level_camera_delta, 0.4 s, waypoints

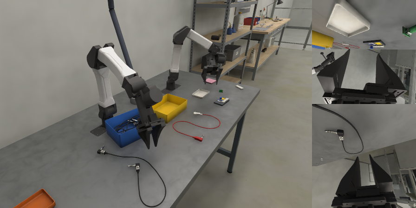R -25 530 623, 29 77 -57, 86 6 51, 30. L 371 541 1276, -5 63 -78, 100 3 -4, 75. Camera 1474, -1 48 88, 100 1 0

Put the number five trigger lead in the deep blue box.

R502536483493517492500 L500500500500500500500
